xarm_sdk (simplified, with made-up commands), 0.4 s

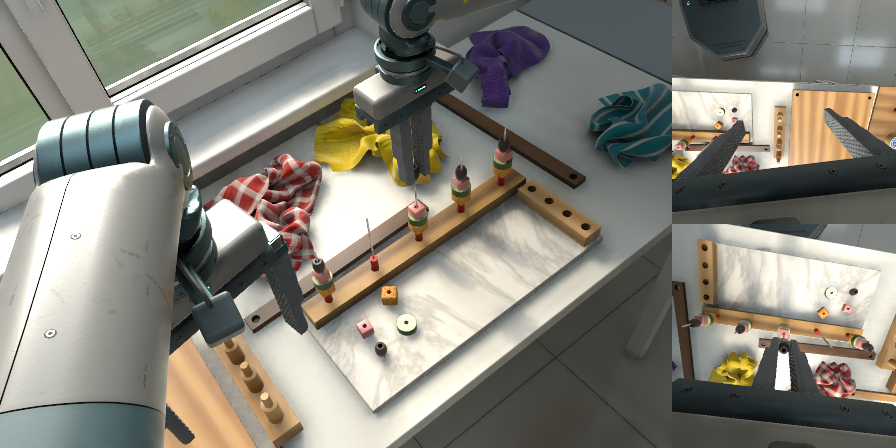R 619 -23 189, 0 0 -100, 18 98 0, 16. L 507 349 301, 0 0 -100, 0 100 0, 128. Camera 219 410 780, 54 -38 -76, -70 -69 -15
right.set_servo_cartesian([619.0, -23.2, 189.4, -180.0, -0.2, 169.4])
right.set_gripper_position(109)
left.set_servo_cartesian([506.9, 348.8, 301.4, -179.9, 0.0, -179.9])
left.set_gripper_position(850)

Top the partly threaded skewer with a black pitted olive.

right.set_servo_cartesian([618.9, -23.2, 149.3, -180.0, -0.2, 169.4])
right.set_gripper_position(94)
left.set_servo_cartesian([507.1, 348.7, 301.3, -179.9, 0.0, -179.9])
